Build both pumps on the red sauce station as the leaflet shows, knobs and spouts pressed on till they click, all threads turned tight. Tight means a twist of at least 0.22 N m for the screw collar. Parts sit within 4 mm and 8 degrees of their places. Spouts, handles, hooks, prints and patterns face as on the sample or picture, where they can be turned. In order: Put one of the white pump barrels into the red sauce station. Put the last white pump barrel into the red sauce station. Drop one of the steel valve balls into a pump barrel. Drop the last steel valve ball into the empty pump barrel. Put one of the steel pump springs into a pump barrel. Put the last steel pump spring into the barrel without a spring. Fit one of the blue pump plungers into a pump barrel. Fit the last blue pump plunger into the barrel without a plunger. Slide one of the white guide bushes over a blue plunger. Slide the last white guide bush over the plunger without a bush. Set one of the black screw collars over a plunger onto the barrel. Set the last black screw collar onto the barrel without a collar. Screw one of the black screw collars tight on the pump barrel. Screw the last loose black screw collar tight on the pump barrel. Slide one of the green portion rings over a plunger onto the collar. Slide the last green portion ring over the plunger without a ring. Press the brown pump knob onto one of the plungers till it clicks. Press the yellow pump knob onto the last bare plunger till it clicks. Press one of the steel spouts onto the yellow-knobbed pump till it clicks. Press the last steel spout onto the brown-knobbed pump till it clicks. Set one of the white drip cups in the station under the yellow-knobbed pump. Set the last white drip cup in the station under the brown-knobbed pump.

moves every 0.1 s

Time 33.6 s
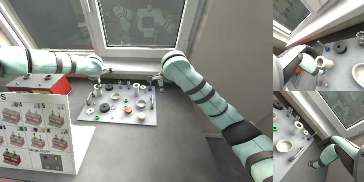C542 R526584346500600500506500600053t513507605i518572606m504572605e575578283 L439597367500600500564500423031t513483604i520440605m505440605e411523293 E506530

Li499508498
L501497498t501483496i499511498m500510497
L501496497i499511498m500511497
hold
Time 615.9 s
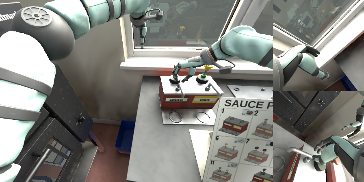C543 R541569339488599507409487540017t512524604i520553605m505554606e603532265 L503546382500600500491500400067t512500605i520421605m506421606e453512301 E513531

R477481506498506498500t500483500i500518500m500516499
R468488509497510496500t501481501i500519501m500518500
R464493510496513495500t501482500i500518500m500517500
R464497509496513495500i500512500
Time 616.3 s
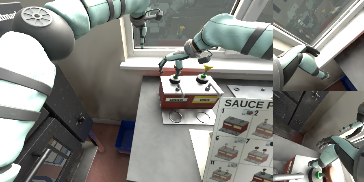C543 R530565343494600503415493552055t513506605i520573606m505573605e593525270 L503546382500600500491500400067t512500605i520421605m506421606e454512301 E513531

R471500506498511497500e472489513
R479503504499508498500e478494510
R484509503499506498500e481500510
R487514503499505498500e484504509
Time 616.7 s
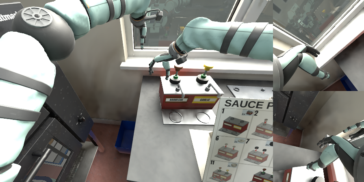C543 R520568346499600500423499563067t513499604i520579605m505579605e584521274 L503546382501600500491500400067t512500605i520421605m506421606e454512301 E513531

R492510502e490503505
R497503499
R500499498
hold
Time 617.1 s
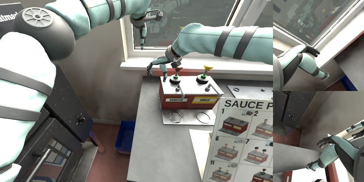C543 R518571347500600500424500565067t513499604i520579605m505579605e581522275 L503546382500600500491500400067t512500605i520421605m506421606e454512301 E513531

hold
hold
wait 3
B498500499
B491500497
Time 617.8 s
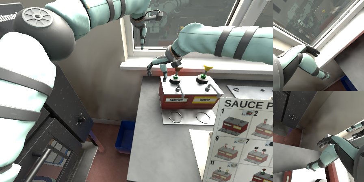C543 R518571347500600500424500565067t513499604i520579605m505579605e581522274 L503546382501600500491500400067t512500605i520421605m506421606e454512300 E513531

B481499495
R500496495 B471499492
B462499490
B453499487
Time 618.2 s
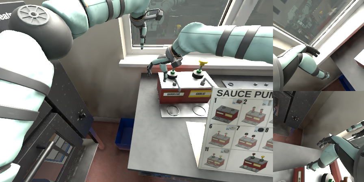C543 R518571346500600499424500565067t513499604i520579605m505579605e581521270 L503546381500600499491500400067t512500605i520421605m506421606e453511296 E513531

B446499485
B441499484
B438499483
B435499482
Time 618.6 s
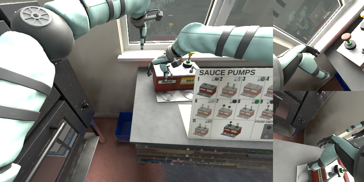C543 R518571346500600500424500565067t513499604i520579605m505579605e581521274 L503546382501600500491500400067t512500605i520421605m506421606e453512300 E513531

B433499481
B433499481
B435499482
B438499483
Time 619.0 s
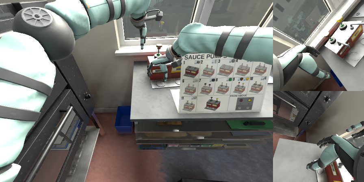C543 R518571347500600500424500565067t513499604i520579605m505579605e581522271 L503546382501600500491500400067t512500605i520421605m506421606e454512298 E513531

B444499484
B451499486
B457499488
B465499491
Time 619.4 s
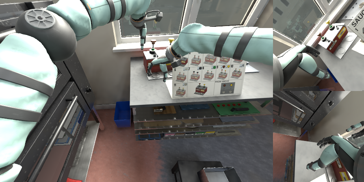C543 R518571347500600500424500565067t513499604i520579605m505579605e581522274 L504546382501600500491500400067t512500605i520421605m506421606e454513300 E513531

B475499493
B485499496
B495499498
B500494497
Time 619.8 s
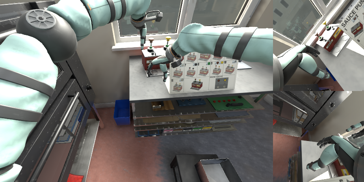C543 R518571348500600500424500565067t513499604i520579605m505579605e582523277 L504546383501600500491500400067t512500605i520421605m506421606e455513303 E513531

B501485494
B500475490
B499466485
B498457481
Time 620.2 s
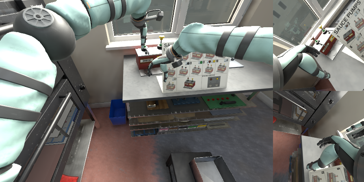C543 R519571346500600499424500565067t513499604i520579605m505579605e584522274 L504546381501600500491500400067t512500605i520421605m506421606e456512300 E513531

B498449479
B498443476
B498439474
B498436473
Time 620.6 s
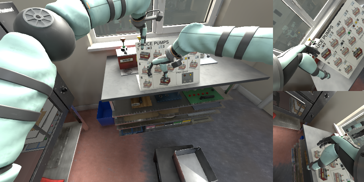C543 R519571347500600500424500565067t513499604i520579605m505579605e586522273 L504546382501600500491500400067t512500605i520421605m506421606e459512300 E513531

B498433472
B497433471
B497435471
B498437473
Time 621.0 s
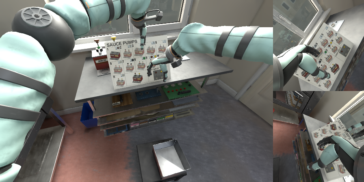C543 R518571347499600500424500565067t513499604i520579605m505579605e581522275 L503546382500600500491500400067t512500605i520421605m506421606e453512301 E513531

B498441475
B498448478
B499455481
B499462484
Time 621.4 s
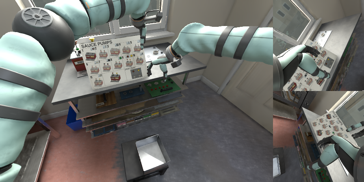C543 R518571347499600500424500565067t513499604i520579605m505579605e580522275 L503546382500600500491500400067t512500605i520421605m506421606e452512301 E513531

B499471487
B499481492
B500491496
hold
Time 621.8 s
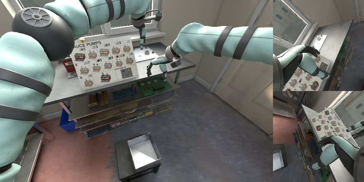C543 R517571347499600500424499565067t513499604i520579605m505579605e579522276 L503546382500600500491500400067t512500605i520421605m506421606e452512301 E513531

hold
hold
hold
hold
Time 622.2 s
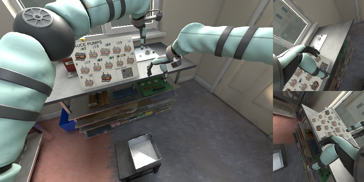C543 R518571347500600500424500565067t513499604i520579605m505579605e582522275 L504546382501600500491500400067t512500605i520421605m506421606e454512301 E513531

hold
hold
hold
B500499500
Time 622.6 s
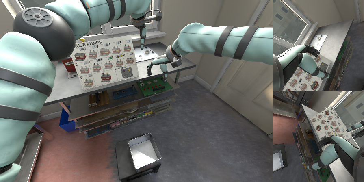C543 R518571347500600500424500565067t513499604i520579605m505579605e581522275 L503546382500600500491500400067t512500605i520421605m506421606e454512301 E513531

B502495502
B506488506
B509480510
B512473514
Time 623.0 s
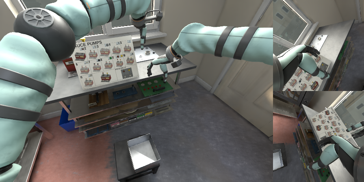C543 R519571347500600500424500565067t513499604i520579605m505579605e583522275 L504546382501600500491500400067t512500605i520421605m506421606e456513301 E513531

B516466517
B519459520
B521454524
B524449526
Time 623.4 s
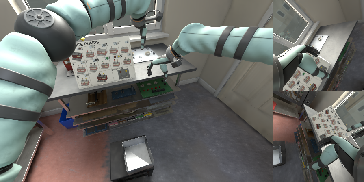C543 R519571347500600500424500565067t513499604i520579605m505579605e582522275 L504546382501600500491500400067t512500605i520421605m506421606e455512301 E513531

B526445528
B528442529
B529440530
B530438531
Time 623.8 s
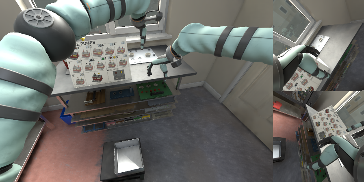C543 R518571347500600500424500565067t513499604i520579605m505579605e582522275 L504546382501600500491500400067t512500605i520421605m506421606e454512301 E513531

B530437532
B529438532
B529439531
B528442529
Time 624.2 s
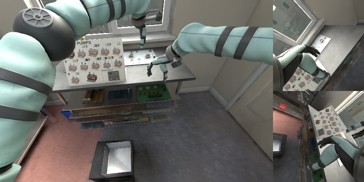C543 R518571347499600500424500565067t513499604i520579605m505579605e581522275 L503546382500600500491500400067t512500605i520421605m506421606e453512301 E513531

B526445528
B524449526
B522453524
B519459521
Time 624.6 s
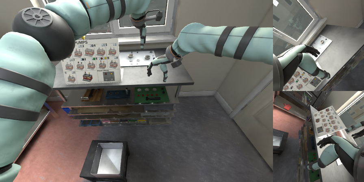C543 R518571347499600500424500565067t513499604i520579605m505579605e581522275 L503546382500600500491500400067t512500605i520421605m506421606e453512301 E513531

B516465517
B513472514
B510479511
B506486507
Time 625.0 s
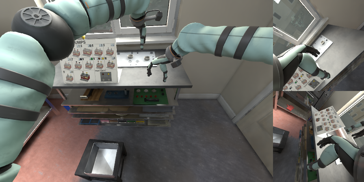C543 R518571347499600500424500565067t513499604i520579605m505579605e580522275 L503546382500600500491500400067t512500605i520421605m506421606e452512301 E513531

hold
B503498501
B508498502
B515496505
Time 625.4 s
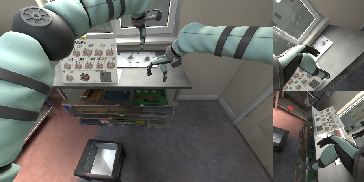C543 R518571347500600500424500565067t513499604i520579605m505579605e582522276 L503546382501600500491500400067t512500605i520421605m506421606e454512302 E513531

B522493507
B528491508
B534489510
B539487512
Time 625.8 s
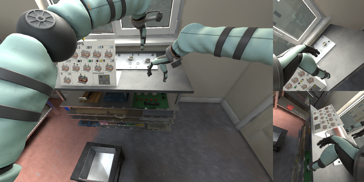C543 R518571347500600500424500565067t513499604i520579605m505579605e581522275 L504546382501600500491500400067t512500605i520421605m506421606e454513301 E513531

B544486513
B549485514
B553484516
B556483517
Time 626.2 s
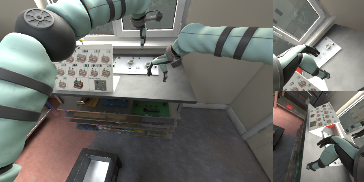C543 R518571347500600500424500565067t513499604i520579605m505579605e582522276 L504546382501600500491500400067t512500605i520421605m506421606e454513302 E513531

B558482517
B559482517
B560482518
B560481518
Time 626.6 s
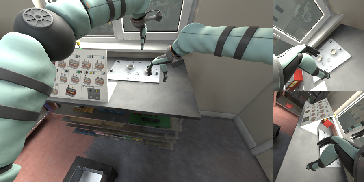C543 R518571347499600500424500565067t513499604i520579605m505579605e581522275 L503546382500600500491500400067t512500605i520421605m506421606e454512301 E513531

B559481518
B558482517
B556483516
B552484516
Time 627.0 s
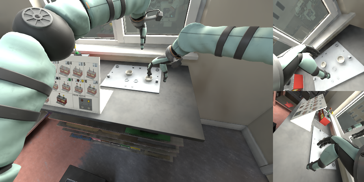C543 R518571347499600500424500565067t513499604i520579605m505579605e581522275 L503546382500600500491500400067t512500605i520421605m506421606e453512301 E513531

B548485515
B544486513
B539488511
B534490510
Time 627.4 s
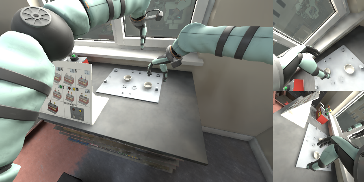C543 R518571346500600500424500565067t513499604i520579605m505579605e581521274 L503546382500600500491500400067t512500605i520421605m506421606e453512300 E513531

B528491508
B521493506
B514495504
B508498503
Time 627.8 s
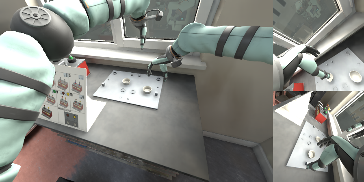C543 R518571346499600499424500565067t513499604i520579605m505579605e581521274 L503546381500600499491500400067t512500605i520421605m506421606e453511300 E513531

hold
hold
hold
hold
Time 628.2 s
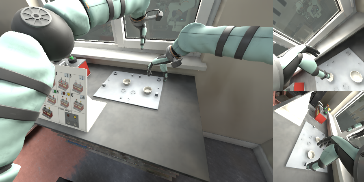C543 R518571347500600500424500565067t513499604i520579605m505579605e582522275 L504546382501600500491500400067t512500605i520421605m506421606e454512301 E513531

hold
hold
hold
hold
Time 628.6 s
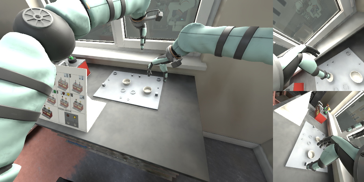C543 R518571347500600500424500565067t513499604i520579605m505579605e581522275 L503546382501600500491500400067t512500605i520421605m506421606e454512301 E513531

L489505502500499501500
L477512507500498502500
L467519512500497503500
L461525514500496504500
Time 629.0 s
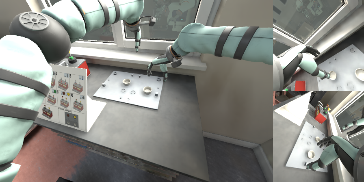C543 R518571347500600500424500565067t513499604i520579605m505579605e581522275 L495552386498600499494499400067t512500605i520421605m506421606e449514303 E513531

L463532513500495505500
L468538511500495505500
L474543509500495505500e499520509
L481547506500495506500
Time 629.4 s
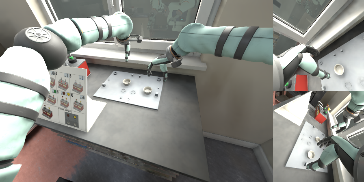C543 R518571347500600500424500565067t513499604i520579605m505579605e582522275 L480569392490600498501499400067t512500605i520421605m506421606e444521306 E513531

L487549504500495505500
L490551502500495505500
L493551501501496505500
L495549500501496504500
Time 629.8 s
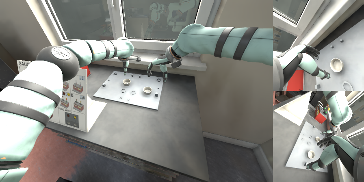C543 R518571347500600500424500565067t513499604i520579605m505579605e582522275 L475592394483598498509499400067t512500605i520421605m506421606e446532309 E513531

L498540499500497502500
L500529498500498502500
L500514497e510513501
Le506504500
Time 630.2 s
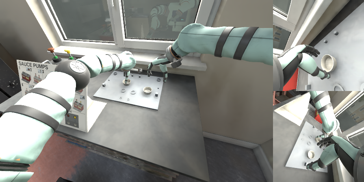C543 R518571347500600500424500565067t513499604i520579605m505579605e582522275 L475606394480598497512499401067t512500605i520421605m506421606e449540309 E513531

hold
hold
hold
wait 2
L500497498
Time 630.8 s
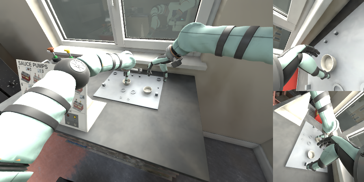C543 R518571347500600500424500565067t513499604i520579605m505579605e582522275 L475606394480598497512499401067t512500605i520421605m506421606e449540309 E513531

hold
hold
hold
L501506498
